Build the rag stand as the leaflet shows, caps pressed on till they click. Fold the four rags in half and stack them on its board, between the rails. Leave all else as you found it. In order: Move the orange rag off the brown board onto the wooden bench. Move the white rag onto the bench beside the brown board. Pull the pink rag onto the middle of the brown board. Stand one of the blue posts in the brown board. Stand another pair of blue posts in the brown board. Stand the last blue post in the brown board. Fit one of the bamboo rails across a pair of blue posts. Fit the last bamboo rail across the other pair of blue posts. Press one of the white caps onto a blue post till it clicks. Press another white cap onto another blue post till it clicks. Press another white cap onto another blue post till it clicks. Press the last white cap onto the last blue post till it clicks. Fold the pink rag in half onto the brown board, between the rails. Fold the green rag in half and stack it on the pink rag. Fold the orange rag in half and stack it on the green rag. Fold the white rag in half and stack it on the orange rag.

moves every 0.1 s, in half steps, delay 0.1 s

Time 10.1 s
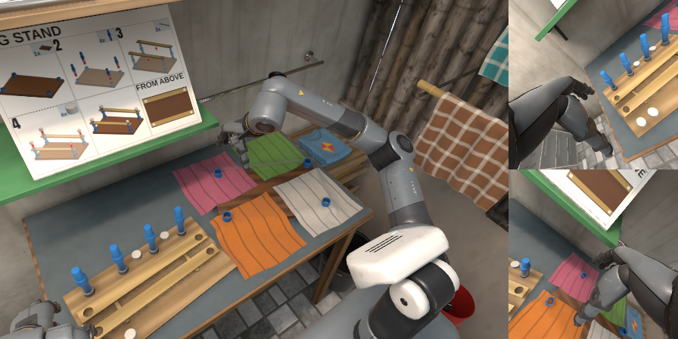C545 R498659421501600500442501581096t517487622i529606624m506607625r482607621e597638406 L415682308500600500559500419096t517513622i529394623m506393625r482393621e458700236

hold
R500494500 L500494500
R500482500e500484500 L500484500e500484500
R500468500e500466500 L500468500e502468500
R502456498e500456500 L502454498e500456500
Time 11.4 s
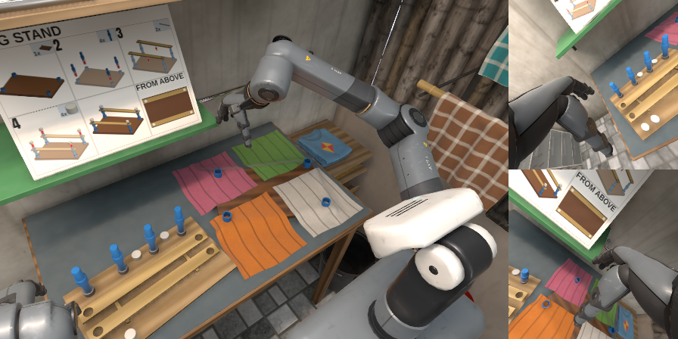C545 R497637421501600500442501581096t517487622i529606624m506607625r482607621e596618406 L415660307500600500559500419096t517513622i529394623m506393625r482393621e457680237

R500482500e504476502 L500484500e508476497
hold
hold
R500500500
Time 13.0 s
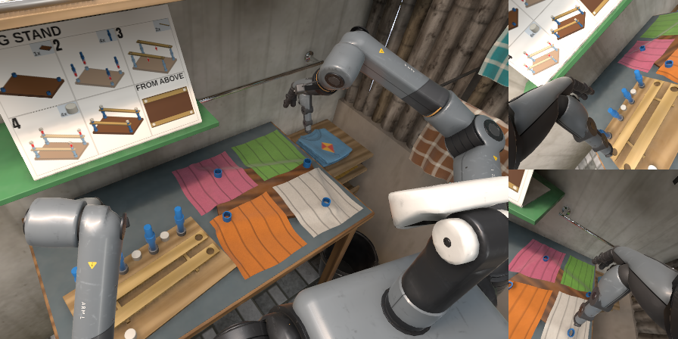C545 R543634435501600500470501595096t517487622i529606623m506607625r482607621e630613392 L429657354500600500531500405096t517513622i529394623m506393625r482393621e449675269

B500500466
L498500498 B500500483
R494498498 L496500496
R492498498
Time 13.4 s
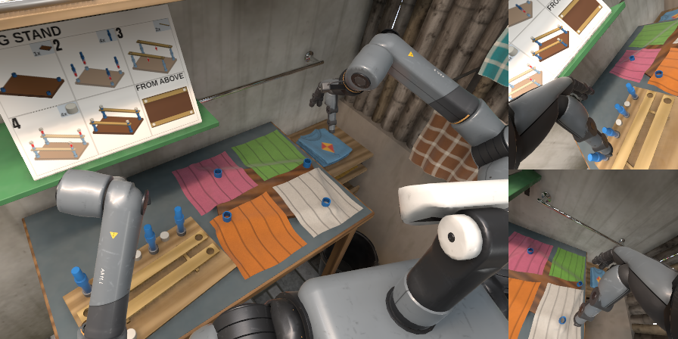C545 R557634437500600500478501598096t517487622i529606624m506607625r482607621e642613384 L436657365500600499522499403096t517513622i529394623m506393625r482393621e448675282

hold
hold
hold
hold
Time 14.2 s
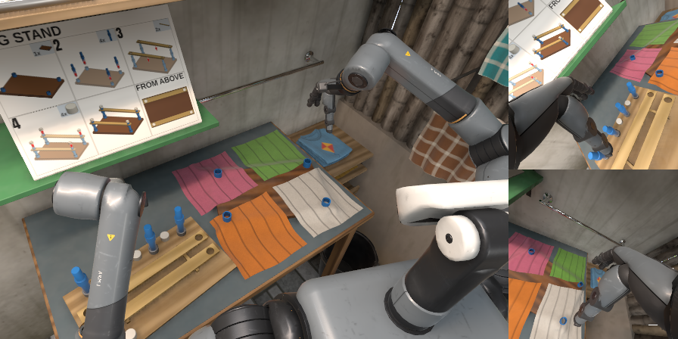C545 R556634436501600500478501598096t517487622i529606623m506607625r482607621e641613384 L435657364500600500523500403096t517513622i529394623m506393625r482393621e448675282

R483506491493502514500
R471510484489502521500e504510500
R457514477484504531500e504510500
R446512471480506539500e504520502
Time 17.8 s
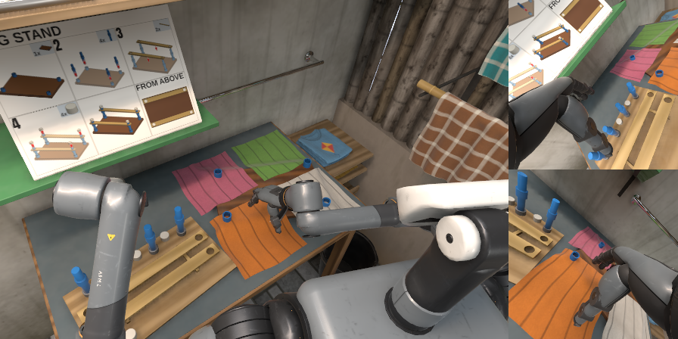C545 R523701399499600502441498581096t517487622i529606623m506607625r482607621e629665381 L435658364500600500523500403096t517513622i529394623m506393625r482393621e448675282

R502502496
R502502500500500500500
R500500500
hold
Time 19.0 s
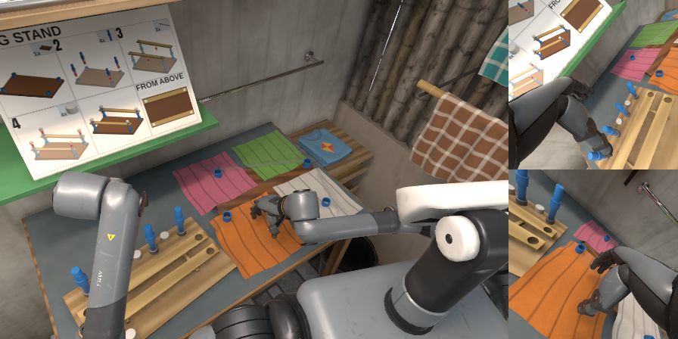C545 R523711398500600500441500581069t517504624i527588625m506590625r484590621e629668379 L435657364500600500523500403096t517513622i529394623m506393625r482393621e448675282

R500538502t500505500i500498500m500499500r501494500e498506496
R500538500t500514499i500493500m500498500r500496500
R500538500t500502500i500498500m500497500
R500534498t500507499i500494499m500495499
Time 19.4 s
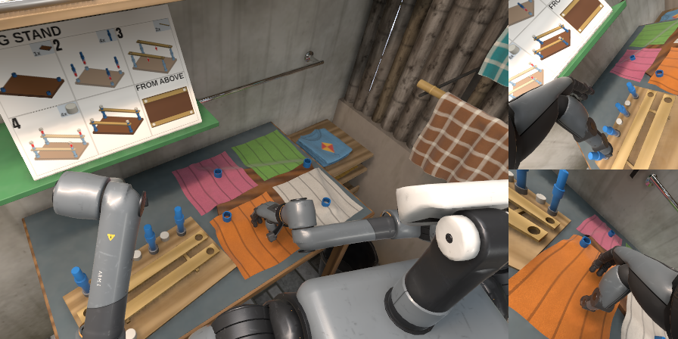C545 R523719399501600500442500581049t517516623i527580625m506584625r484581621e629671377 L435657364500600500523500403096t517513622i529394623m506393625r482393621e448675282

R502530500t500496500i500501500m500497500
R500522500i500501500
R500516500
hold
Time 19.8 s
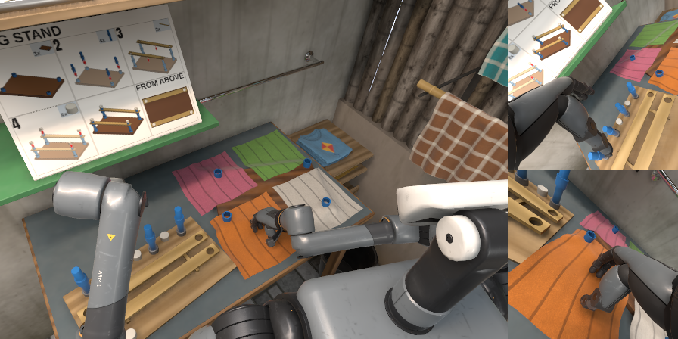C545 R523725399501600500442500581049t517514623i527579625m506580625r484580621e629673376 L435657364500600500523500403096t517513622i529394623m506393625r482393621e448675282

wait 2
R500500500
R500502500
R500504500
hold
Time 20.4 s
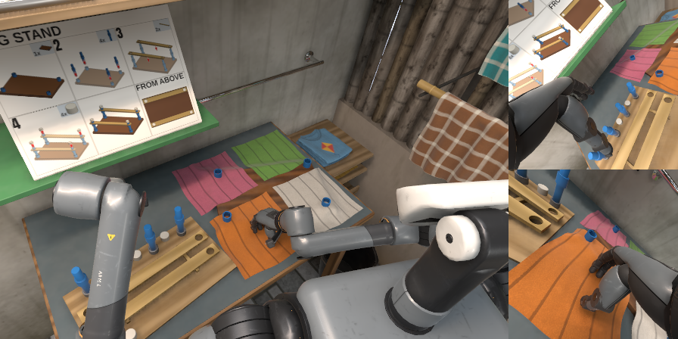C545 R523726398501600500442500581050t517514623i527580625m506580625r484580621e629674375 L435657364500600500523500403096t517513622i529394623m506393625r482393621e448675282

hold
R500502500
R500504500
R502504500
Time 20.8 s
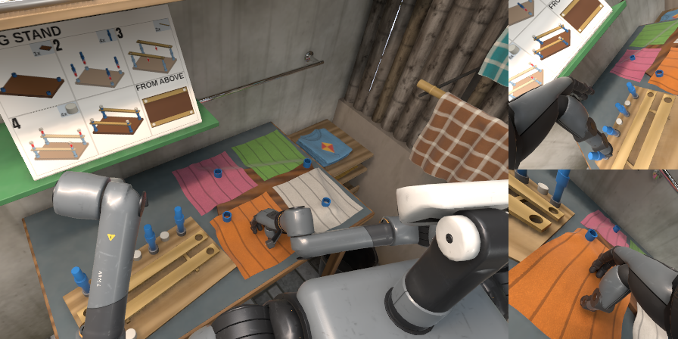C545 R523727398501600500442500581050t517514623i527580625m506580625r484580621e629674375 L435657364500600500523500403096t517513622i529394623m506393625r482393621e448675282

R502504500
R500502500
hold
hold
hold
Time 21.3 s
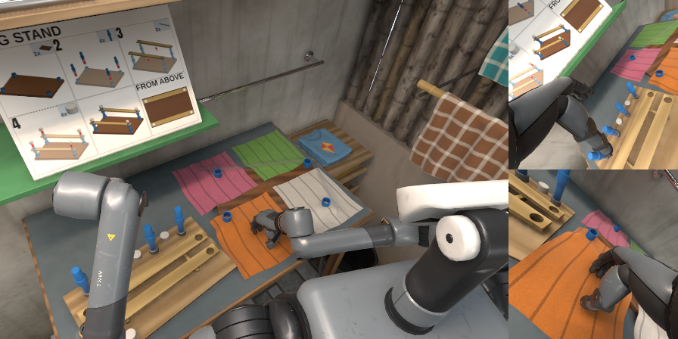C545 R523727398501600500442500581050t517514623i527580625m506580625r484580621e629674375 L435657364500600500523500403096t517513622i529394623m506393625r482393621e448675282

R502500498
R504502496
R506504492
R507504488
R509504487
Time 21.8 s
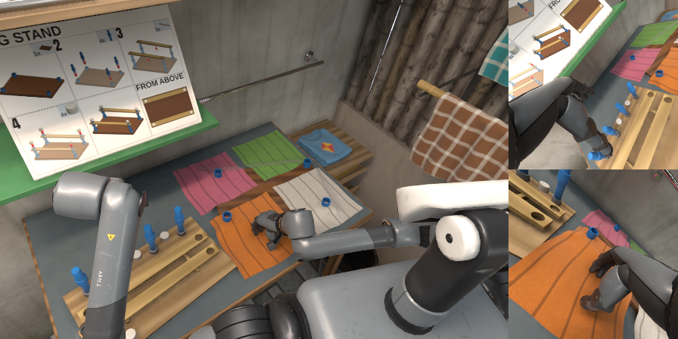C545 R524728397501600500442500581050t517514623i527580625m506580625r484580621e629675375 L435657364500600500523500403096t517513622i529394623m506393625r482393621e448675282

R509504487
R509504489
R509504491
R507504490
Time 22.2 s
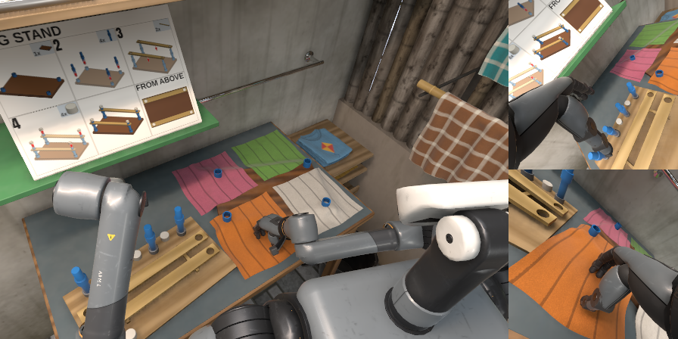C545 R526729395501600500442500581050t517514623i527580625m506580625r484580621e631675373 L435657364500600500523500403096t517513622i529394623m506393625r482393621e448675282

R504504492
R502504496
R502504498
hold
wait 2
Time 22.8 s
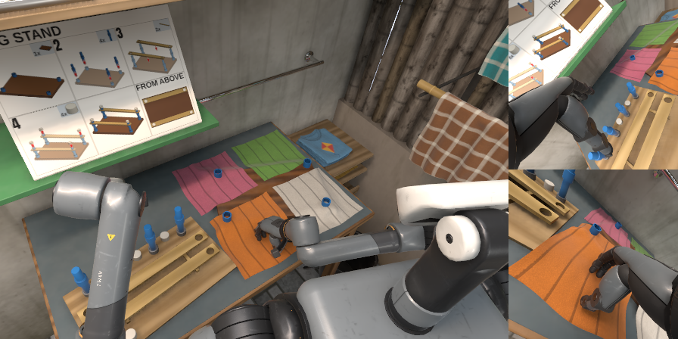C545 R527729394500600500441500581050t517514623i527580625m506581625r484580621e632676373 L435657364500600500523500403096t517513622i529394623m506393625r482393621e448675282

R504504496
R506504494t499499501
R509504491m500498500
R511504487
R511506485t499495500m500499500
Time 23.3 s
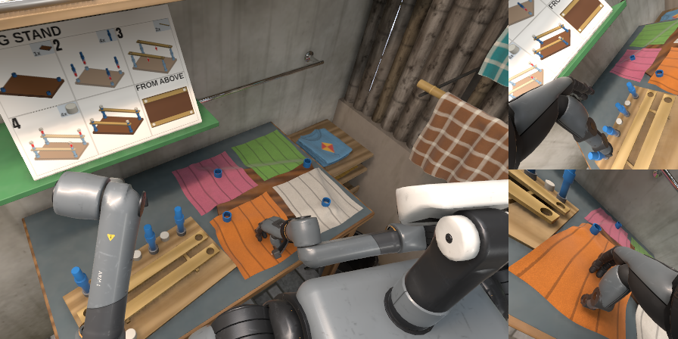C545 R528729393500600500442500581046t517517624i527580625m506580625r484580621e633676372 L435657364500600500523500403096t517513622i529394623m506393625r482393621e448675282

R511506485t499493500
R511506485m500501500
R511504487t500491500
R509504491t500492500
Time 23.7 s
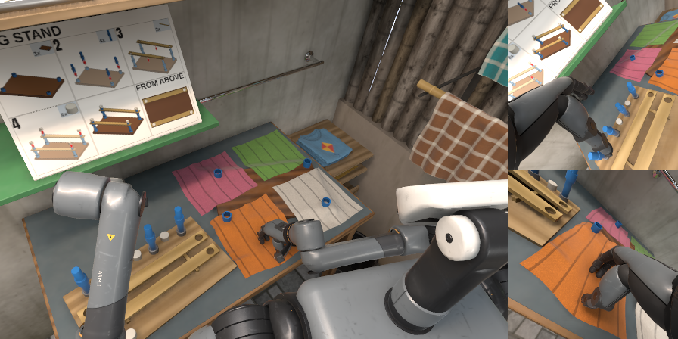C545 R529729390500600500441500581047t516517624i527580625m506580625r484580621e635677371 L435657364500600500523500403096t517513622i529394623m506393625r482393621e448675282

R506506492t500492500
Rm500499500
hold
hold
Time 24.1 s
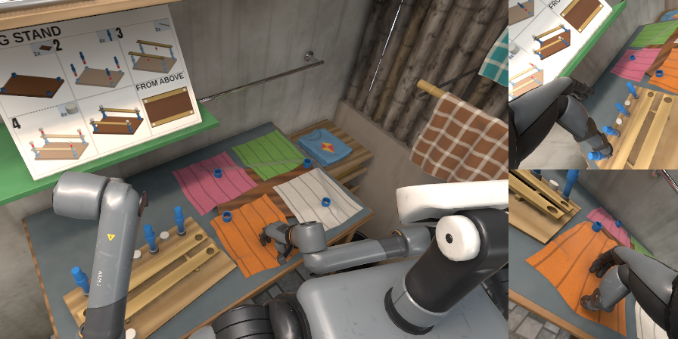C545 R530729389500600500442500581050t517514623i527580625m506581625r484580621e636677371 L435657364500600500523500403096t517513622i529394623m506393625r482393621e448675282

R500488500t500503500i500495500m500495500r500495500
R496476504t500504500
R487458513500502502500t500505500m500496500
R481452523500506502500t500505500i500497500r500496500
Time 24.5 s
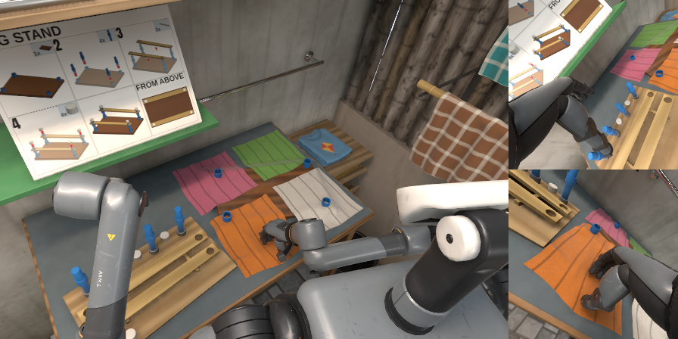C545 R530726389501600500442500581044t517516624i526576625m506577625r485576621e635676371 L435657364500600500523500403096t517513622i529394623m506393625r482393621e448675282

R470458536500510500500t501515498i499491499m500495499r501494500
R461474544500512500500t500502500i500499500m500499500r500501500
R457482547500514500500t500497500i500503500r500503500e449490521
R459484550500514500500
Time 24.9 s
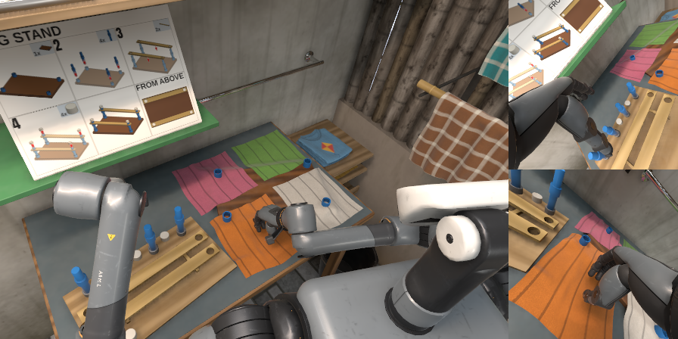C545 R523718397500600500448500585032t517524623i526571624m506574624r485573621e628675375 L435657364500600500523500403096t517513622i529394623m506393625r482393621e448675282

R459484550500514500500m500501500
R459484548500514500500
R457486547500514500500
R459490550502516500500
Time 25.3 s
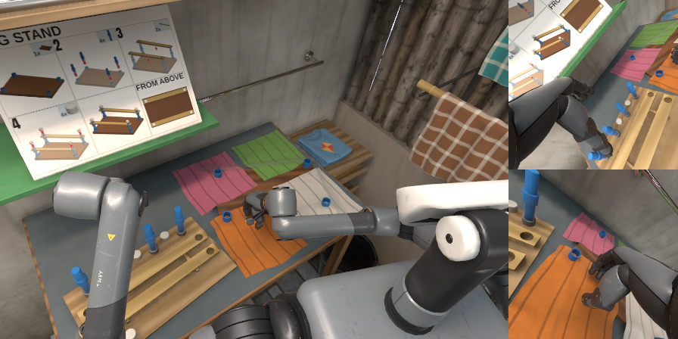C545 R512714410501600499459501591040t517519623i526575625m506575625r485576621e613672379 L435657364500600500523500403096t517513622i529394623m506393625r482393621e448675282

R459502548502516502500
R461516542500514502500
R474532530500510500500e462494498
R485540517502506500500
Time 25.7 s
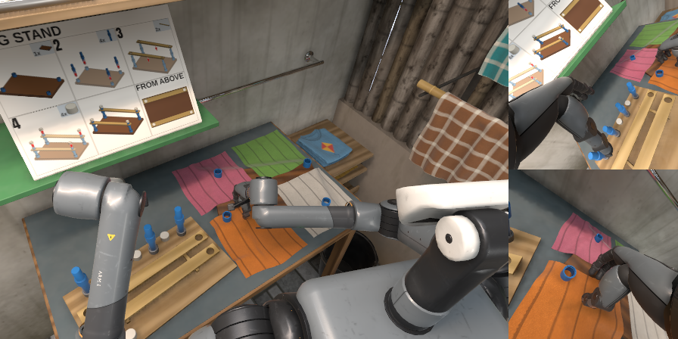C545 R505716418500600499468501595040t517519623i526575625m506575625r485576621e604671379 L435657364500600500523500403096t517513622i529394623m506393625r482393621e448675282

R496538506
R498526500
R500514500
hold
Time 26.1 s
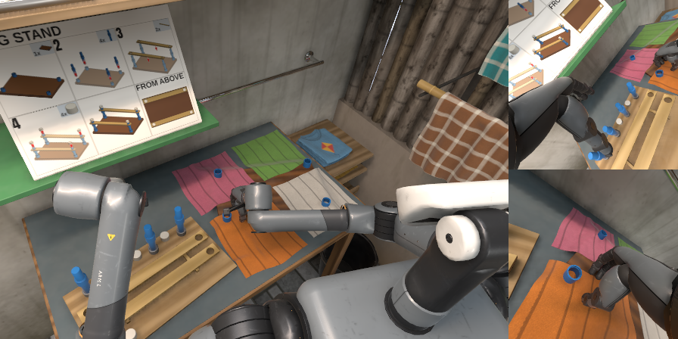C545 R503723419500600499469501595040t517519623i526575625m506575625r485576621e600671377 L435657364500600500523500403096t517513622i529394623m506393625r482393621e448675282

hold
R502500500
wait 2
R500502500
R500504500
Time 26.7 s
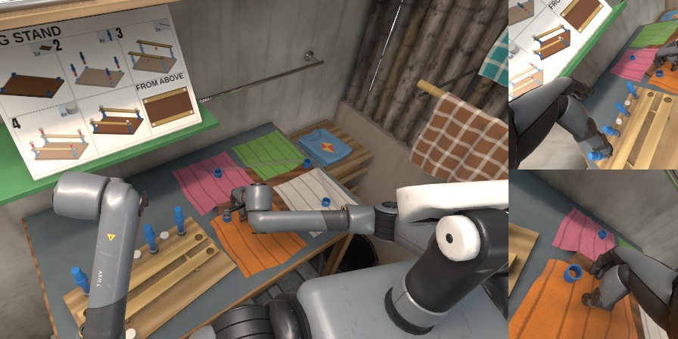C545 R504724419500600500469500595040t517519623i526575625m506575625r485576621e600671377 L435657364500600500523500403096t517513622i529394623m506393625r482393621e448675282

R500506500
R500506500
R500506500
R500506498
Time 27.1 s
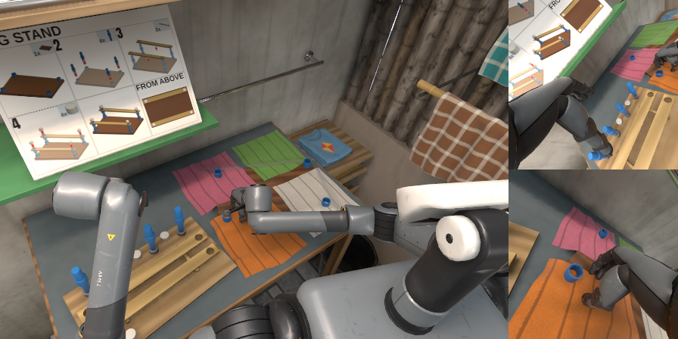C545 R504724420500600500470500595040t517519623i526575625m506575624r485576621e600672377 L435657364500600500523500403096t517513622i529394623m506393625r482393621e448675282

R500506498
R500508498
hold
Rm500501501
Rt500500501
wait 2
R500508500t500505500i500495500m500495500r500495500
R500506500t500506500
Rr500495500
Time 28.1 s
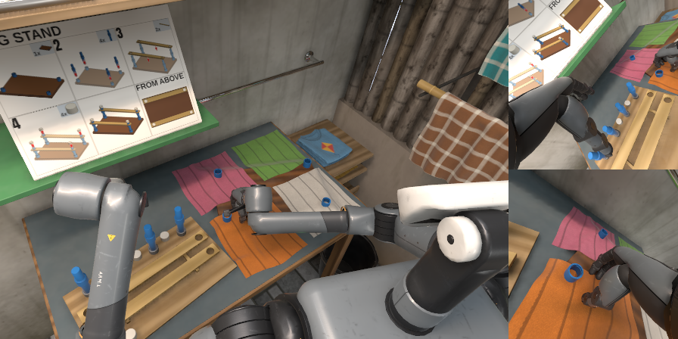C545 R504724420500600500470500595039t517519624i526574625m506575625r485574621e600672377 L435657364500600500523500403096t517513622i529394623m506393625r482393621e448675282

Rt500502499i500496500m500495500r500495500
Ri500496500m500495500r500495500
Ri500496500m500495500r500494500
Ri500495500m500495500r500494500
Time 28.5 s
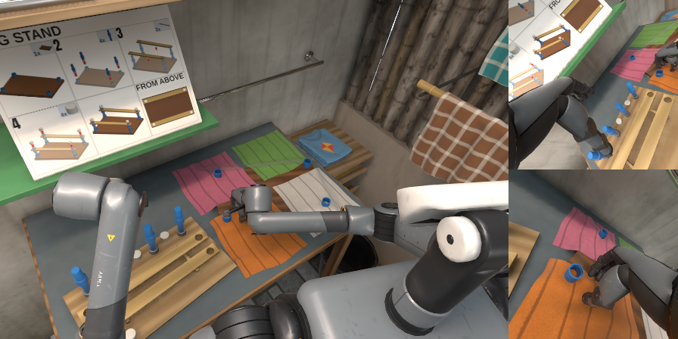C545 R503724419500600500469500595033t516520624i525568625m506570625r486567621e600672377 L435657364500600500523500403096t517513622i529394623m506393625r482393621e448675282

Ri500495500m500501500r501494500
Ri500495500m500501500r501494500
Ri500495500r501494500
Ri499494500r501494500
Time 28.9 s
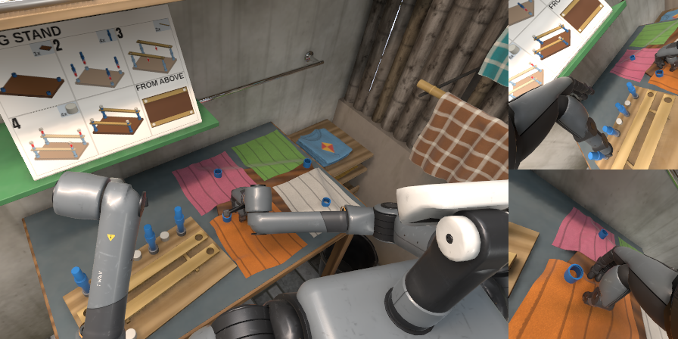C545 R503724420500600500469500595029t516522623i525564625m506570624r486560621e600672377 L435657364500600500523500403096t517513622i529394623m506393625r482393621e448675282

Ri500495499r501494500
Rt501512498i499492497m500497499r500503500
Rt502523495i499486495m500493498
Rt503529490i499483493m500491497
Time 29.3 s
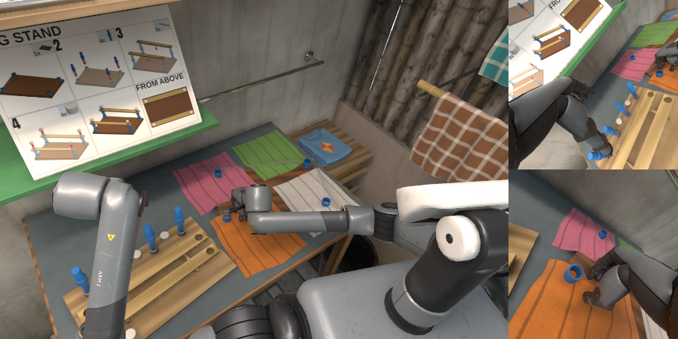C545 R503725420500600500470500595020t517528622i525559624m506568624r487556621e600672377 L435657364500600500523500403096t517513622i529394623m506393625r482393621e448675282

Rt503522492i499486494m500492498r500500499
Ri499487495m500494499r500497500
Rt502513495
Rt502514495i499485495m500496500r500497500
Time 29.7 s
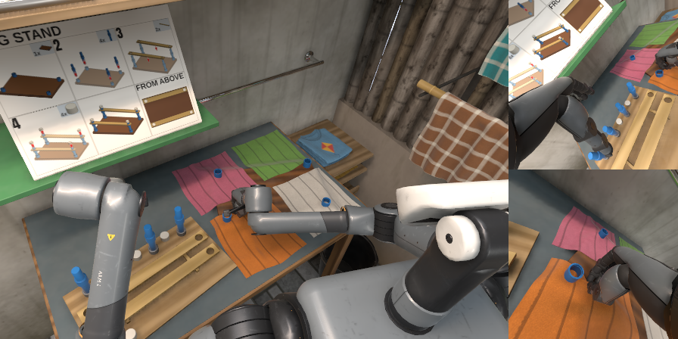C545 R503725420500600500470500595000t518542619i524555623m506559622r486557621e600672377 L435657364500600500523500403096t517513622i529394623m506393625r482393621e448675282

Rt502515494i499484494m500496500r500497500
Rt502516494i499483494r500496500
Rt503516493i499482493m500496499r500496500
Rt503516493i498482493m500495499r500496500
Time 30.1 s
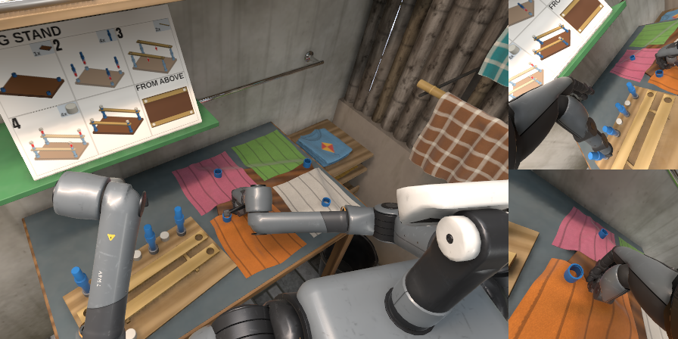C545 R503725420500600500470500595000t517544619i524553624m506556622r487554621e600672377 L435657364500600500523500403096t517513622i529394623m506393625r482393621e448675282

Rt504516493i498482493
Ri498482492m500495498r500498500
Rt504516493i498482492m500495498r500497500
R500500500500500500500
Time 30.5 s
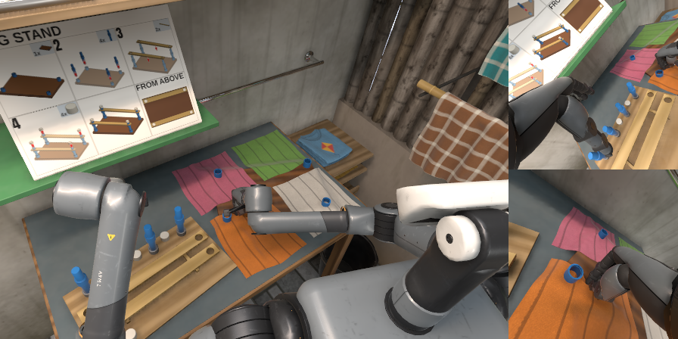C545 R503725420500600500470500595000t516546619i524550625m506554622r487550621e600672377 L435657364500600500523500403096t517513622i529394623m506393625r482393621e448675282

R500498498i498481491
R500494498t505517492m500495498
R500486498
R500478498
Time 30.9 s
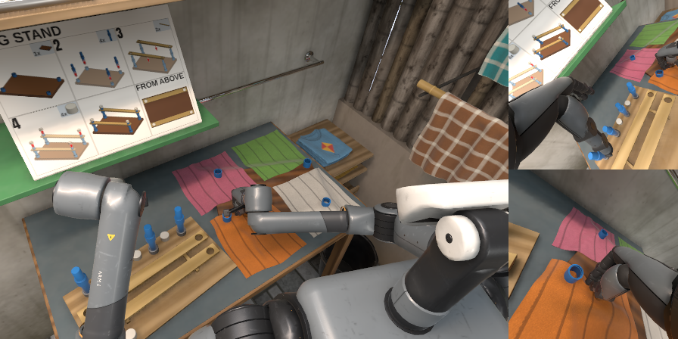C545 R503724419500600500470500595000t514547619i524550625m506553623r487547621e600672377 L435657365500600500523500403096t517513622i529394623m506393625r482393621e448675282

R500474498
R498474498
R498476500
R498476500
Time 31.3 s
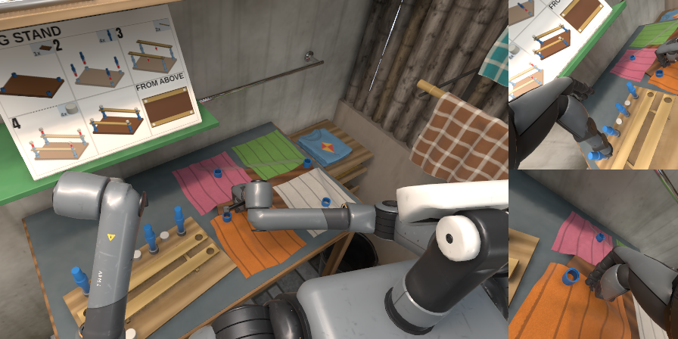C545 R503719419500600500470500595000t514547619i524549624m506553623r487547621e601671378 L435657364500600500523500403096t517513622i529394623m506393625r482393621e448675282

R498480498
Ri499485492r500504500
hold
R500500500
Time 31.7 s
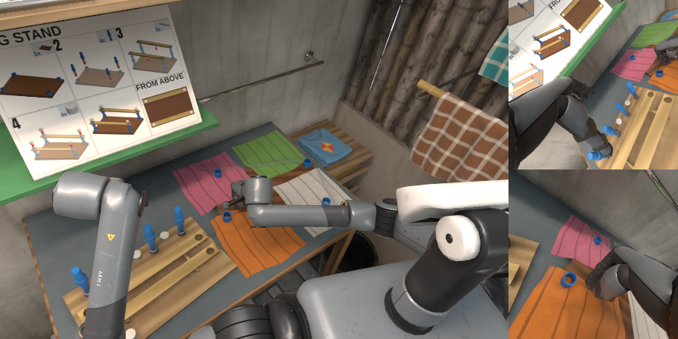C545 R503715419500600500470500595000t514547619i524549624m506553623r487548621e600670378 L435657364500600500523500403096t517513622i529394623m506393625r482393621e448675282

R502500500500494500500t504508497i499493497m500501500r499508501
R504500500500488500500t500482505i502518503m500520503r498523503
R508500502500478500500t498460506i504541502m500533503r496541501
R510500503500470500500t498453504m500534501r497533499
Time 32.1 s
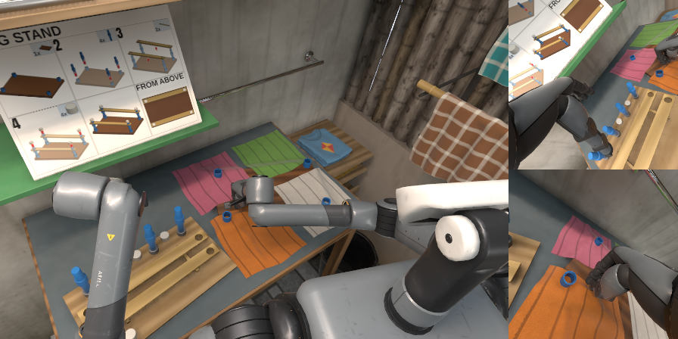C545 R503715419500600500463500593006t515540622i525559626m506565625r486566624e603669379 L435657364500600500523500403096t517513622i529394623m506393625r482393621e448675282

R512500505500466500500t503465499
R512500505500464500500i501513497m500513498r499510498
R512500505500466500500t503493499m500507499
R510498503500466502500
